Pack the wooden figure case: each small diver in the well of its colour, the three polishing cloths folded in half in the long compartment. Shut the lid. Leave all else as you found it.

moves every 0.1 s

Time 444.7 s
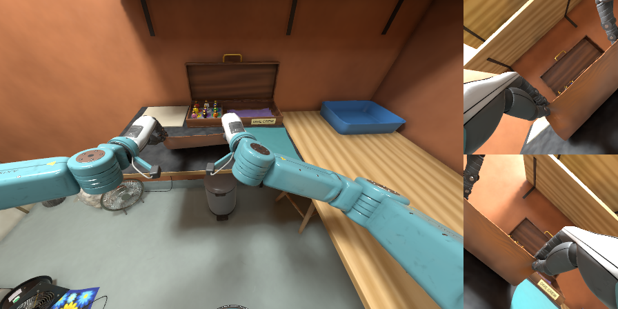C543 R497574354487573567485432571000t515542625i521552626m504551626e576578295 L445574351506573568495568427000t515459625i523451625m504452625e377545265 E497543

R499478510 L499478510499500500500
R500478510499500500500 L499477510e503484504
R500478510 L499477510499500500500
R500478510499500500500 L499478510
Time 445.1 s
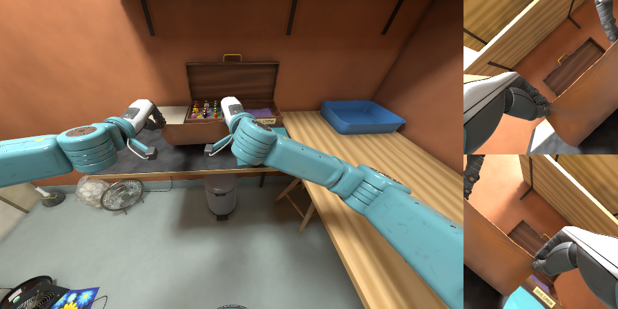C543 R497564359487574566486433573000t515542625i521552626m504551626e575572298 L445564356506574567494567426000t515459625i523451625m504452625e378539267 E497543

R499478510 L499478510499500500500
R499478510499500500500 L499478510
R499479509 L500479509499500500500
R500482508 L500482508
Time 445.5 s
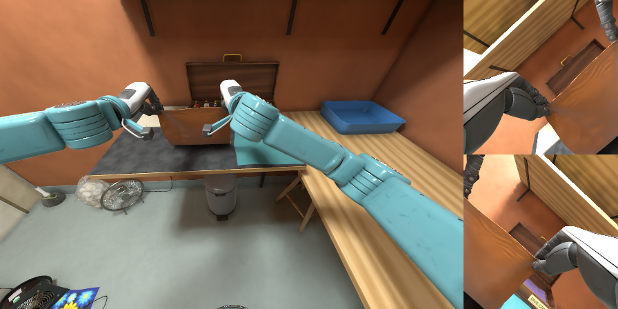C543 R497555363487575565485434574000t515542625i521552626m504551626e572566301 L445555360506575566494566425000t515459625i523451625m504452625e379535268 E497543

R500486506500500500500 L500486507499500500500
R500491504 L499491505
R500495502 L500495502
R500498501
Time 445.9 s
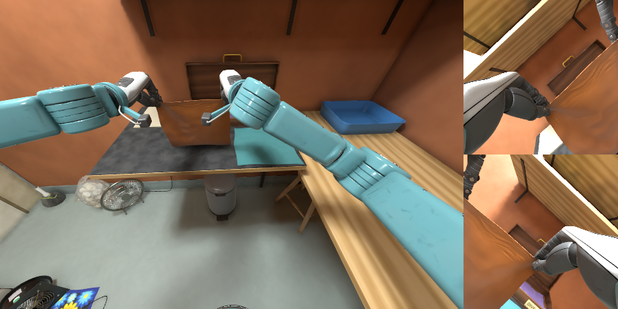C543 R496550365487575565485434574000t515542625i521552626m504551626e571563302 L445551362506576565494565425000t515459625i523451625m504452625e380533269 E497543

L500500500
hold
hold
hold
R501497501 L501497500
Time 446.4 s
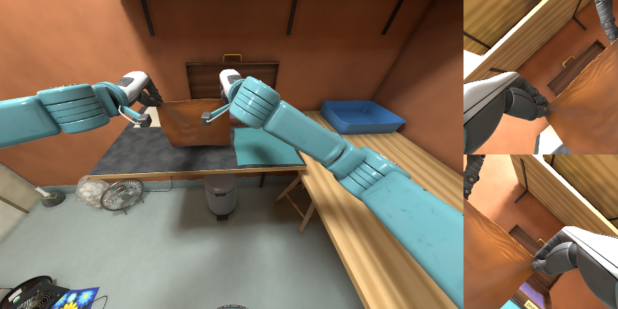C543 R496550365487575565485434574000t515542625i521552626m504551626e571563302 L445550362506575565494566425000t515459625i523451625m504452625e380533269 E497543

R502493501e502492502 L502492501
R504486502 L504486502
R506482503 L506482503501500500500e505488504
R508478503 L508478503
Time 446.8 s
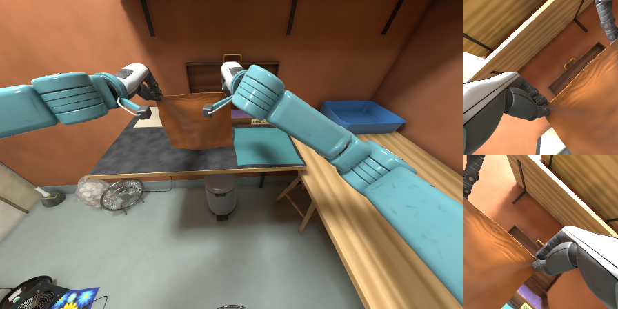C543 R498545366487575565485434574000t515542625i521552626m504551626e572560303 L446545362506575566494566425000t515459625i523451625m504452625e382530270 E497543

R510477503501500500500 L510477504
R515480503 L514479503501500500500
R519484503501500500500 L519484502
R523488503 L523488502
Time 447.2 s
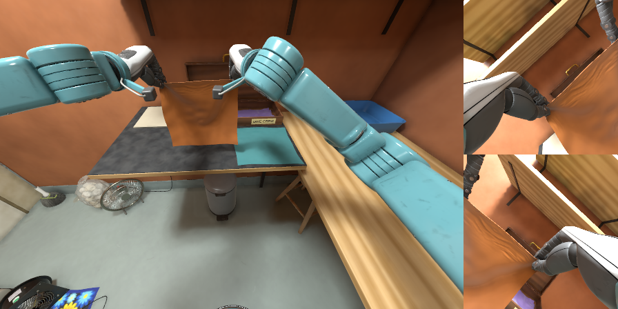C543 R504537367487574566485433573000t515542625i521552626m504551626e575556303 L452537364506574567494567426000t515459625i523451625m504452625e386525274 E497543

R524490502 L525491502501500500500
R526492501501500500500e522497495 L525493502
R526494501e523497494 L525494502e518491513
R526495501 L526494501e518490512
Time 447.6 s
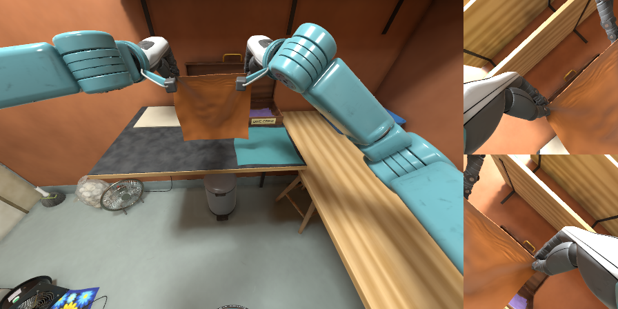C543 R514533368487574566485432572000t515542625i521552626m504551626e584554301 L463533365506574567494567426000t515459625i523451625m504452625e393522280 E497543

R526495501 L526495500501500500500e521491513
R526496501 L526496500
R526497501 L526497501
R526498501 L526497501
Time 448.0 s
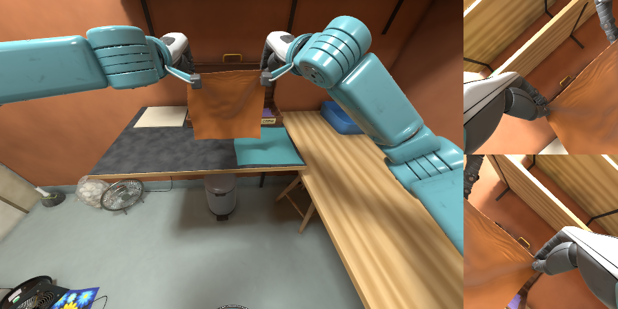C543 R525531368487574566485432572000t515542625i521552626m504551626e592554298 L473532365506573568494568427000t515459625i523451625m504452625e401520285 E497543

R527498500 L527498500
R527498500 L527498500
R526498501 L527498500
R526499501 L526498500e523494509
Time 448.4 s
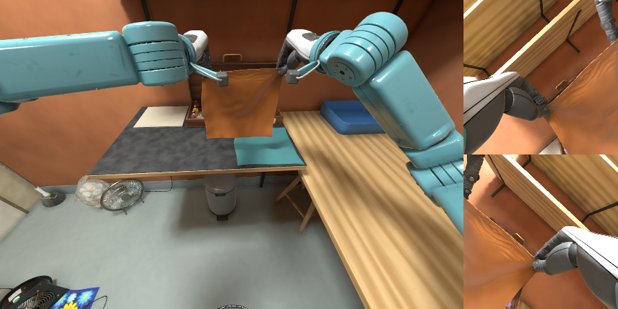C543 R536531368487574566485432572000t515542625i521552626m504551626e600555293 L485531365506573568494568427000t515459625i523451625m504452625e411518290 E497543

R526499500 L526499500e523494507
R527499500 L526499500e524495507
R526499500 L526500500
R524500500 L524500500
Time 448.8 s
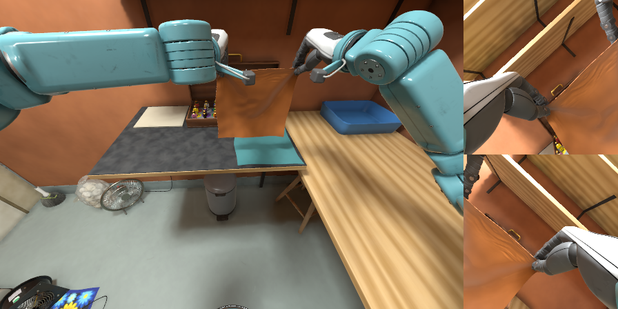C543 R547530368487574566485432572000t515542625i521552626m504551626e607555288 L496530365506573568494568427000t515459625i523451625m504452625e421516293 E497543

R522500500 L522500500
R517500500501500500500 L516499500
R512500500e509498492 L511500500
R505500500e505497496 L505500500
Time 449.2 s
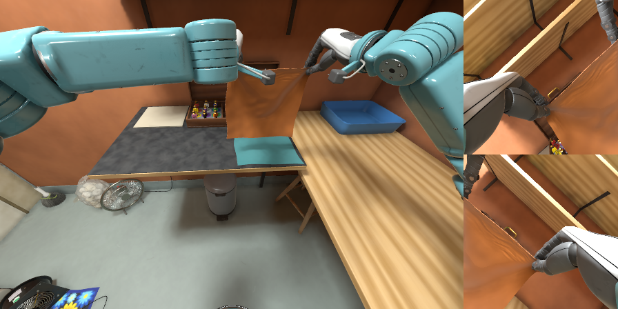C543 R555530368487573567485432571000t515542625i521552626m504551626e612555284 L503530365506573568494568427000t515459625i523451625m504452625e427517294 E497543

hold
hold
hold
hold
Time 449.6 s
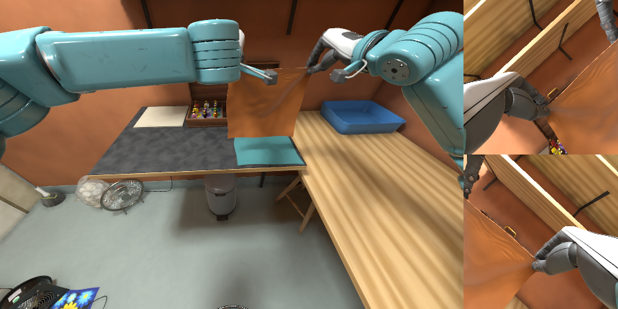C543 R555530368487573567485432572000t515542625i521552626m504551626e613554283 L503530365506573568494568427000t515459625i523451625m504452625e428517295 E497543

hold
B501500500
B506500500
B516500500
B529500500
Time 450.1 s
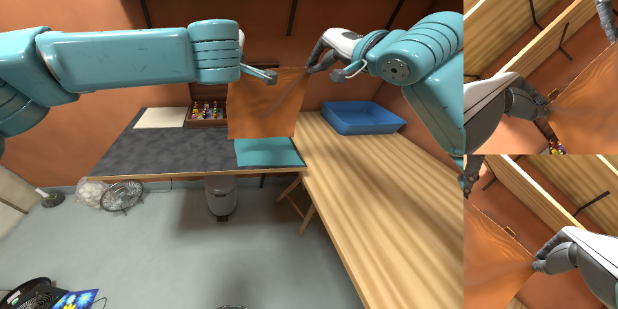C543 R555530368487573567485431571000t515542625i521552626m504551626e613555284 L503530365506573568494568427000t515459625i523451625m504452625e428517295 E497543

B540500500
B550500500
B557500500
B561500500
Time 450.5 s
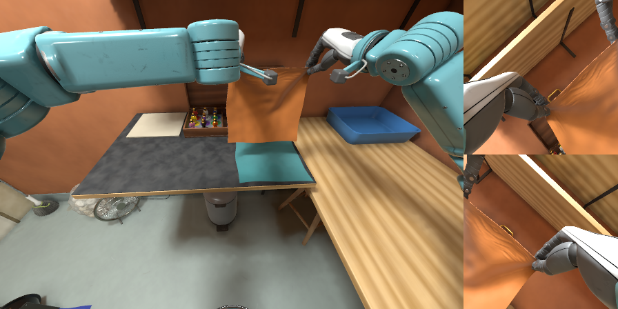C543 R555530368487573567485432571000t515542625i521552626m504551626e613554284 L503530365506573568494568427000t515459625i523451625m504452625e428517295 E497543

B564500500
B564500500
B561500500
B555500500
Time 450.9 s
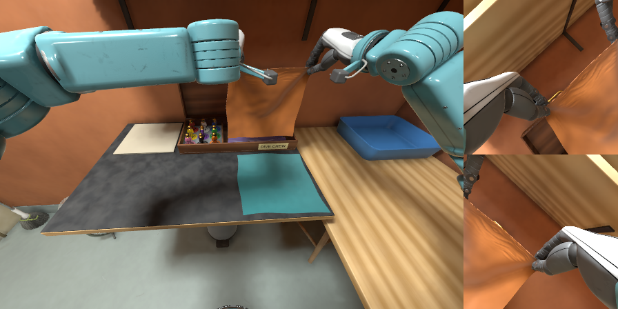C543 R555530368487573567485432572000t515542625i521552626m504551626e613554283 L503530365506573568494568427000t515459625i523451625m504452625e428516294 E497543

B548500500
B539500500
B528500500
B516500500
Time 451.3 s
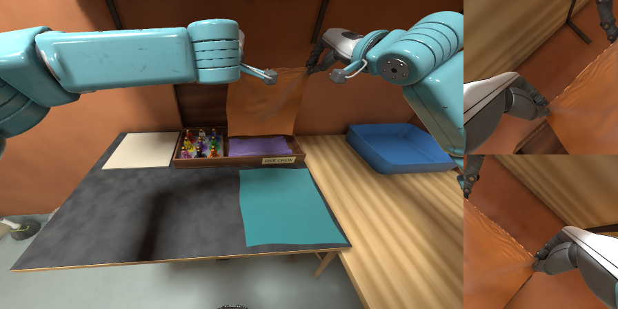C543 R555530368487573567485432572000t515542625i521552626m504551626e613554283 L503530365506573568494568427000t515459625i523451625m504452625e428516294 E497543

hold
hold
hold
hold
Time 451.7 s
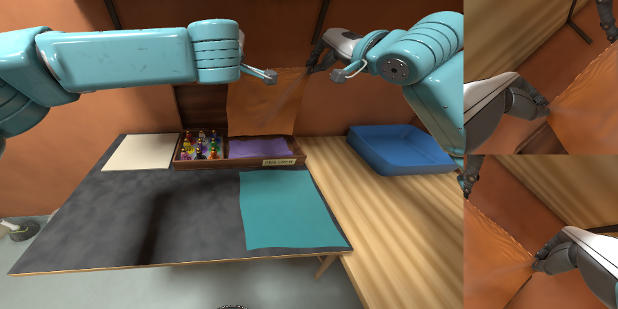C543 R555530368487573567485432571000t515542625i521552626m504551626e613554284 L503530365506573568494568427000t515459625i523451625m504452625e428517295 E497543

hold
hold
hold
hold
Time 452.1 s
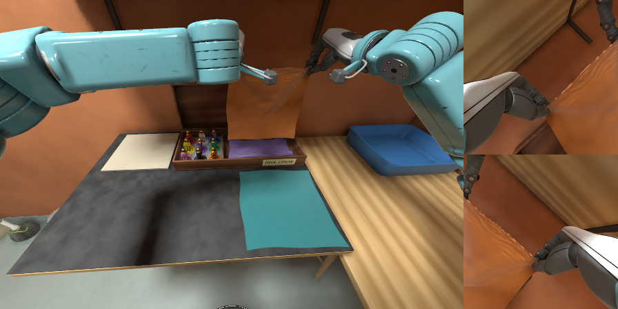C543 R555530368487573567485432572000t515542625i521552626m504551626e613554284 L503530365506573568494568427000t515459625i523451625m504452625e428517295 E497543

hold
hold
hold
hold
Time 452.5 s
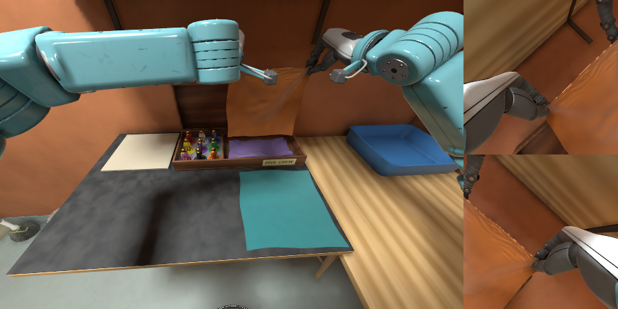C543 R555530368487573567485432572000t515542625i521552626m504551626e613554283 L503530365506573568494568427000t515459625i523451625m504452625e428517295 E497543

hold
R500501502499500500500 L500501502499500500500
R500502504 L500502505
R499503508497500499500 L499503508498500500500
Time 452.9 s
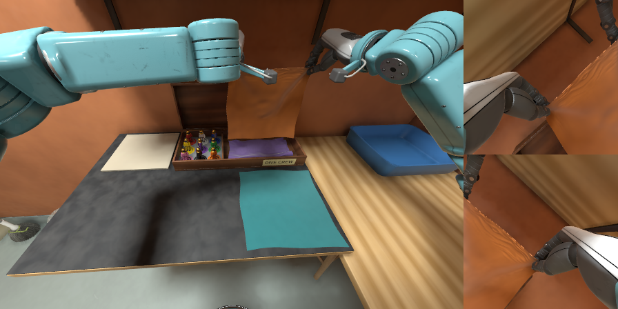C543 R555530369487574566485432572000t515542625i521552626m504551626e612554284 L503531366506574567494567426000t515459625i523451625m504452625e428517295 E497543

R499505511496500499500 L499505510496500500500
R499505513496500499500 L499505513495500501500
R499506514496500499500 L499506514495500501500
R499506514495500499500 L499506515496500500500
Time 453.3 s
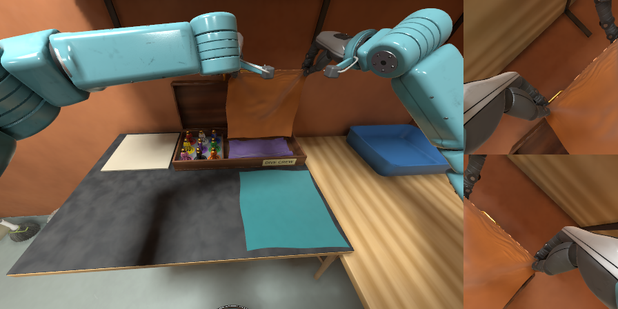C543 R555532373488577563484436575000t515542625i521552626m504551626e609553287 L503532370505577563494563423000t515459625i523451625m504452625e430518295 E497543

R498507514495500499500 L499506515496500500500
R499506514495500499500 L499506515495500501500
R499506514495500499500 L499506514495500501500
R499506513496500499500 L500505513496500500500
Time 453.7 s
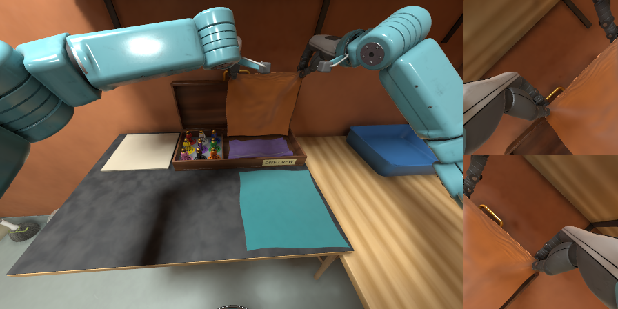C543 R554536380489582556483443581000t515542625i521552626m504551626e605552290 L502536377504582557493557418000t515459625i523451625m504452625e433520296 E497543

R498505512496500500500 L499505512496500500500
R499504509497501500500 L499504509
R500502506 L500503506498500500500e503498499
R500501503499500499500 L500501503
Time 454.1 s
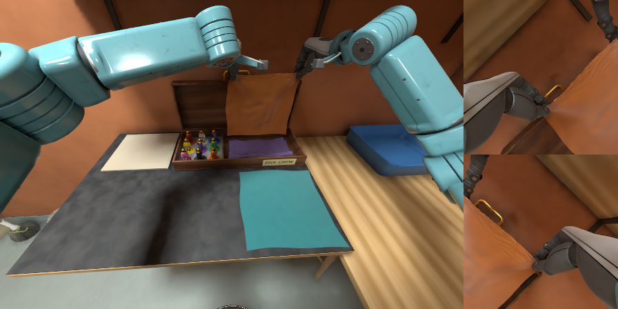C543 R554537383489585552484447583000t515542625i521552626m504551626e602551293 L502538380504585553493553416000t515459625i523451625m504452625e436520297 E497543

hold
R500500500500500500500
hold
hold
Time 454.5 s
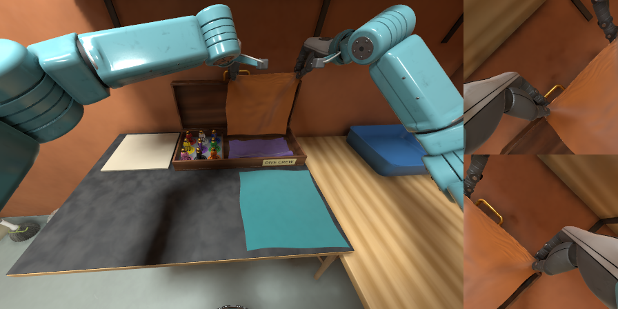C543 R554537384490585552483447583000t515542625i521552626m504551626e602551293 L502537381504585553493553415000t515459625i523451625m504452625e436520297 E497543

R500500500
hold
hold
hold
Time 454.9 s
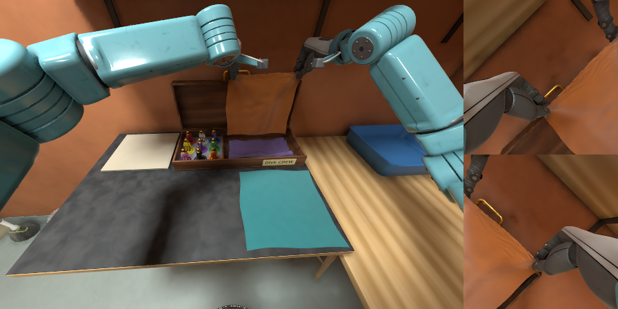C543 R554537384490585552483447583000t515542625i521552626m504551626e602551293 L502537381504585553493553416000t515459625i523451625m504452625e436520297 E497543

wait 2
R500501500
R500503501 L500502500
R501505501 L501505500
R501506501499500500500 L501507501499500500500
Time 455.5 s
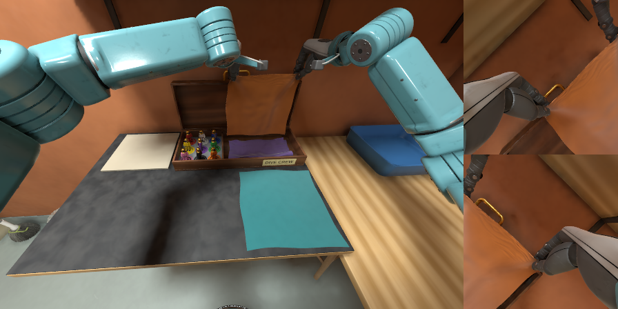C543 R554539384490585552483447583000t515542625i521552626m504551626e602551293 L502538381504585553493553416000t515459625i523451625m504452625e436520297 E497543

R501507501 L501508502
R501508502499500500500 L501508502
R501508502 L501508501
R501507501 L501507501499500500500
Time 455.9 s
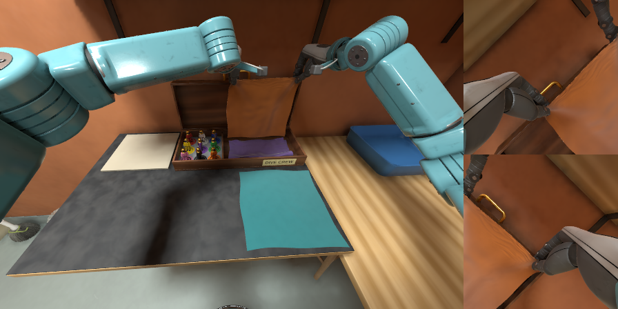C543 R554542385490586551483448584000t515542625i521552626m504551626e602552292 L503542381504585552493552415000t515459625i523451625m504452625e436522297 E497543

R501506501 L501505501
R501504500499500500500 L501504501
R501504499 L501504499
R501505497 L500506497
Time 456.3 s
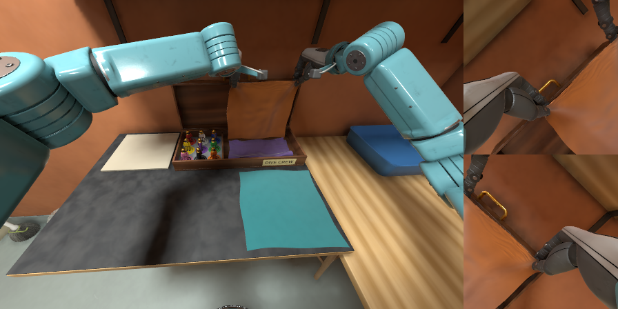C543 R554544385490586550483449584000t515542625i521552626m504551626e603553292 L503544381505586551493552415000t515459625i523451625m504452625e437523297 E497543

R500509495499500499500 L500509495499500501500
R500512494498500499500 L500512493498500501500
R500514492 L500514492497500500500
R501515490498500500500 L500514490497500500500
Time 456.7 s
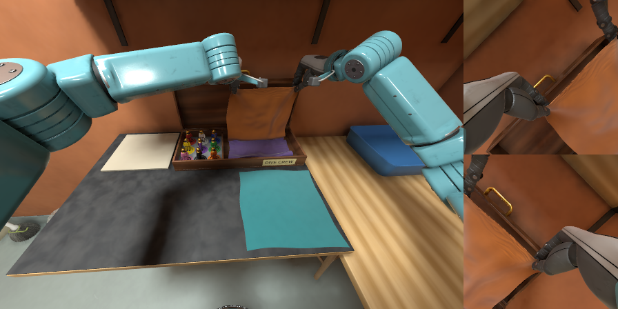C543 R555548382490587549483450585000t515542625i521552626m504551626e604556290 L503548379504587549493550413000t515459625i523451625m504452625e435525298 E497543

R501515489497500500500 L501515489497500500500
R501514489496500499500 L501515489497500500500
R500515489496500499500 L501515489496500500500e497501500
R500515489496500499500e508502493 L500514489496500501500
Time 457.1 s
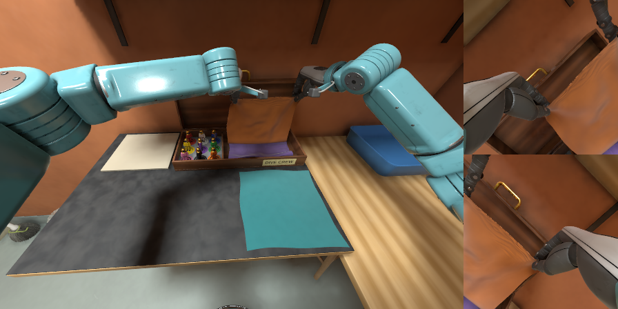C543 R555555377491589545482455587000t515542625i521552626m504551626e607558288 L503555374504589545493546411000t515459625i523451625m504452625e433526298 E497543

R501515488496500499500 L500514489496500501500
R501514488496500499500 L501514488496500500500
R500514488496500499500 L500514488496500500500
R500513488496500500500 L501513487496500500500
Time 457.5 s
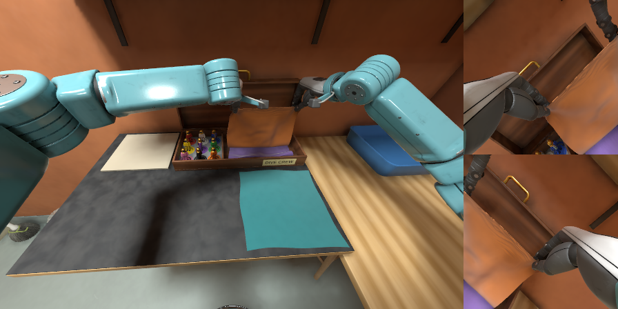C543 R555561372492591540482459590000t515542625i521552626m504551626e610559285 L503560369503591541492541409000t515459625i523451625m504452625e432528298 E497543

R500513487495500500500 L501513487495500501500
R501513487495500499500 L501513487495500501500
R501512487495500499500 L501513487495500500500
R500512486495500499500 L500512487495500500500
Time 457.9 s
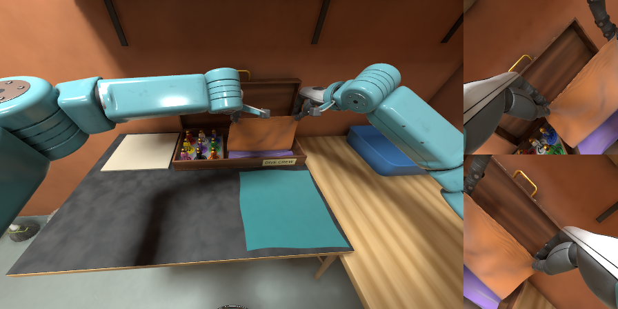C543 R555566366493594534482466592000t515542625i521552626m504551626e612560283 L504566363503594534492535406000t515459625i523451625m504452625e431529298 E497543

R501511487495500499500 L500510487495500500500
R501509488495500499500 L500509488495500501500
R500507491496500499500 L501507491496500501500e501499500
R500505494 L501505494e499497499
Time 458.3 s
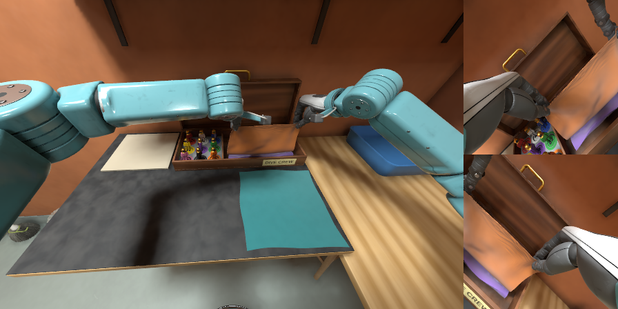C543 R556570361494596528481472594000t515542625i521552626m504551626e613561281 L504570358502596528492528404000t515459625i523451625m504452625e430530298 E497543

L500502497499500500500
R500500499499500500500
hold
hold
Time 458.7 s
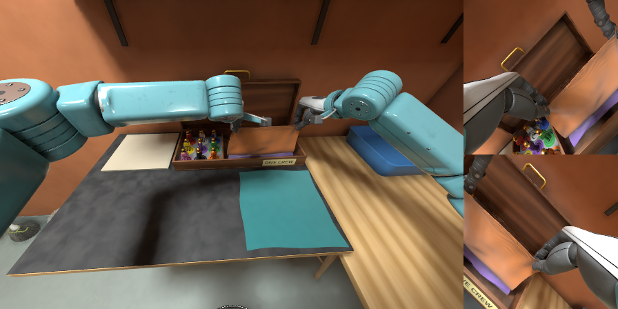C543 R556571360495596526481473594000t515542624i521552626m504551626e613561281 L504571357502596527492527404000t515459625i523451625m504452625e430530298 E497543

hold
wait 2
R500502502 L500502503
R500504505 L500504505
R499508509 L499507509499500500500
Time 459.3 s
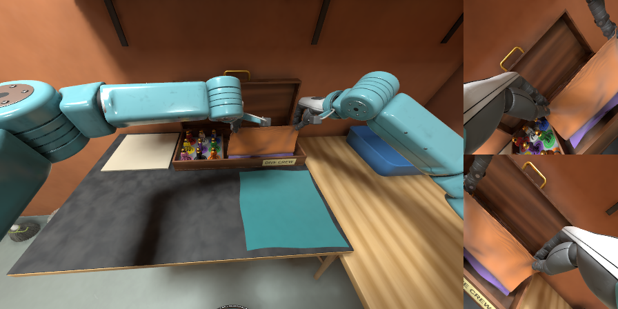C543 R556572362495596526481473594000t515542624i521552626m504551626e613561281 L504572359502596527492527404000t515459625i523451625m504452625e431530298 E497543

R499510512499500500500 L498510512
R499511514498500499500 L498512514498500500500
R499512514 L499513514
R499514514499500500500 L499514514498500500500
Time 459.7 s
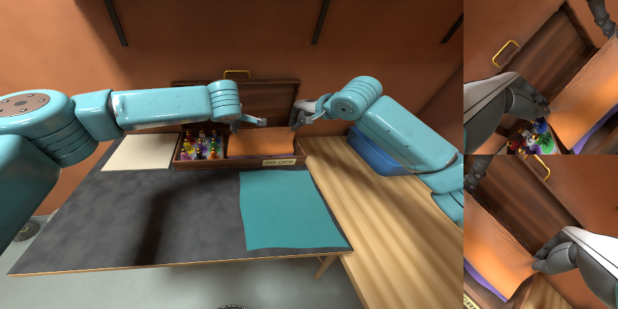C543 R555577367495597524481475595000t515542624i521552626m504551626e610563284 L503577364502597525492525403000t515458625i523451625m504452625e432534299 E497543

R499515515498500500500 L499514514
R498514515498500499500 L499514515498500500500
R498513514498500499500 L498514515498500500500
R499514513498500500500 L499514514498500500500
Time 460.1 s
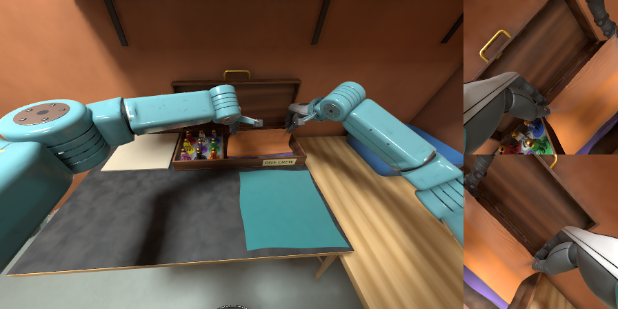C543 R554583373496598521481479596000t515542624i521552626m504551626e606564286 L503583370502598522492522403000t515458625i523451625m504452625e435537300 E497543

R499515513498500500500 L499515513498500500500
R499517513498500499500 L499516512498500500500
R499517512498500499500 L499516512498500500500
R499517511498500500500 L499517511498500500500
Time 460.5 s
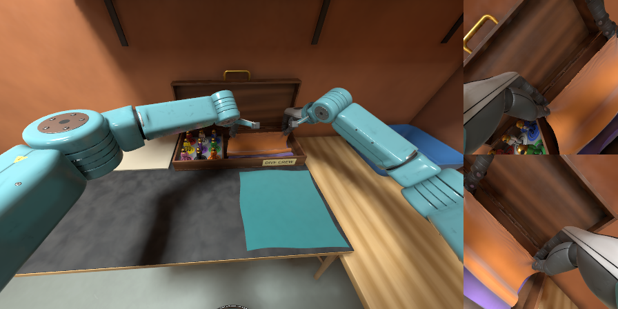C543 R554590378496598518481482596000t515542624i521552626m504551626e602566289 L502590376502598518492519402000t515458625i523451625m504452625e439541300 E497543

R499517510498500500500 L499517510498500500500e510506500
R499517508 L499517508
R499515506499500499500 L499514507499500500500
R500512504 L500512504
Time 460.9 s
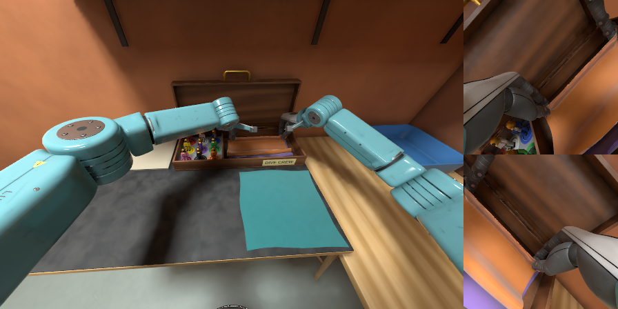C543 R554596381497599516481484597000t515542624i521552626m504551626e598568290 L502596379502599516492516402000t515458625i523451625m504452625e443545300 E497543

R500507504 L500508503
R500504502
L500501501
hold
L500500500
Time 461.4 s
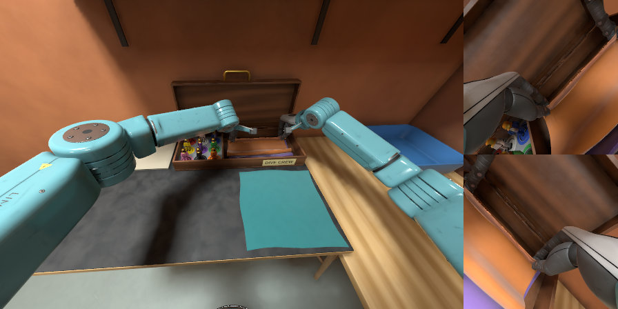C543 R554598382497599516481484597000t515542624i521552626m504551626e598568291 L502598379502599516492516402000t515458625i523451625m504452625e444546300 E497543

hold
hold
R500500500499500500500
R500500499
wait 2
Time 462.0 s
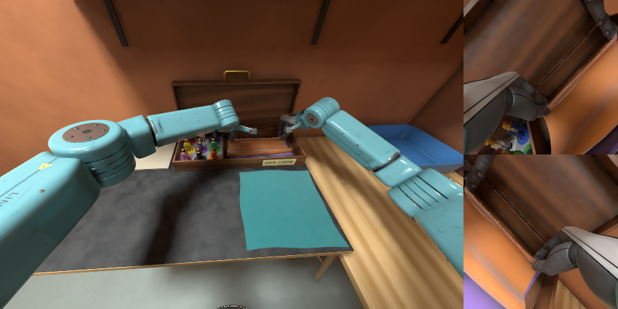C543 R554598382497599515481485597000t515542624i521552626m504551626e597568291 L502598379502599516492516402000t515458625i523451625m504452625e444546300 E497543

hold
R500501501501500500500t502514495i499489496m500495497 L500501501t501485494i497510496m501503498
R500501502502500501500t501504497i500498498m500501498 L500502502501500500500t501495497i498501499m500497499
R500501502503500501500t500493499i500507499m500509499 L500502502502500500500t500506499i499490501m500489500
R500501503t500489500i500509499m500511500 L500501502503500500500t500510500i499487501m500488500
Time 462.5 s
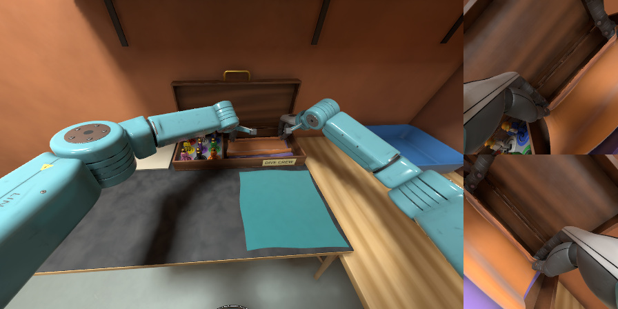C543 R554598383496598517481482596000t515541624i521554626m504553625e598569290 L502598380502598518492518402000t514460624i521450625m504449624e444546300 E497543

R500501503502500500500t501488500i500511499m500511500 L499500503503500500500t501510500i499486500m500487501
R500500503503500500500t500492501i500507500m500505500 L500500504503500500500i500488499m500494500
R500499503504500501500t500498500i500503500 L500500503503500500500t500503500i500496499
R500498503504500501500 L500498502504500500500
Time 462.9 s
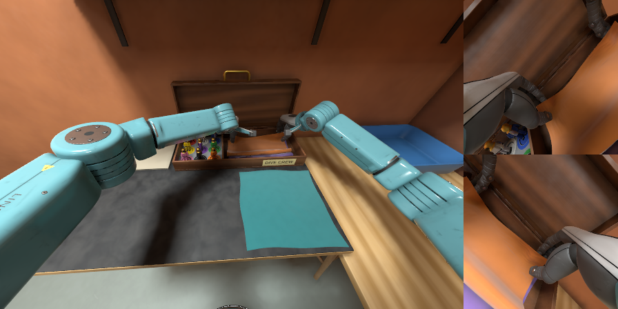C543 R554598384496598521481478596018t515530624i521563625m504563625e598570290 L502598381502598522492522403018t515469624i521436626m504437625e444547300 E497543

R500496503504500501500t500501500 L499496503504500499500t500499500
R500495504505500501500i500499500 L499495504505500499500i500501500
R500493504506500501500 L500493504506500500500i500501500
R500491503506500501500e505499498 L500491504506500500500
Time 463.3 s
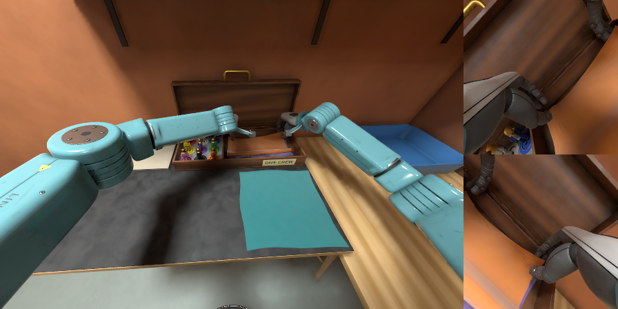C543 R553596386494596528481471594016t515531624i521562625m504562625e599571289 L502596383502596529492529405016t515469624i521437626m504437625e442547300 E497543

R500491502505500501500 L500491502505500499500
R500491501503500501500 L500491500
R500489498502500501500 L500488498502500500500
R500485497502500501500t500496500i500504500m500504500 L500485497503500500500t500503500i500497500m500497500e494489500
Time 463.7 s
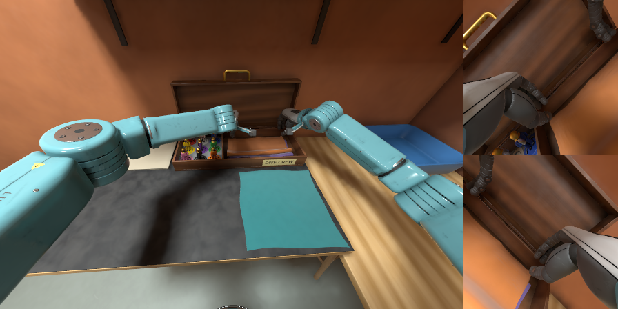C543 R553592386493594533482466592016t515531624i521562625m504562625e600570288 L502592383503594534492534406016t515469624i521438626m504437625e440545300 E497543

R501483495502500500500t500493500i500507500m500507500 L500482496t500507500i500493500m500493500
R501481494502500500500 L500481494501500500500
R501480492 L501481492501500500500
R500481491 L500482490
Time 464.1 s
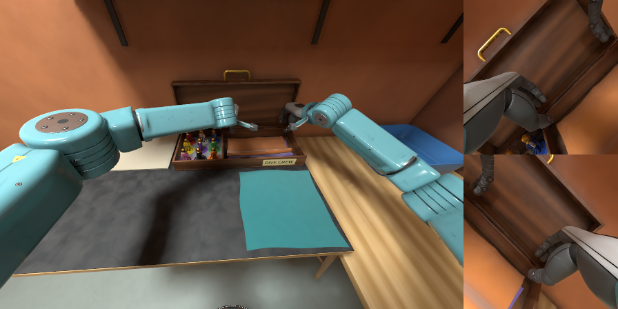C543 R554584384493593536482464591029t515525624i521569625m504569625e603568287 L502584381503593536492537407029t515475624i521431626m504431625e438541300 E497543

R500482489 L500482489
R500484488501500500500 L501483487
R501485486 L501484486501500500500
R502486485 L501486485
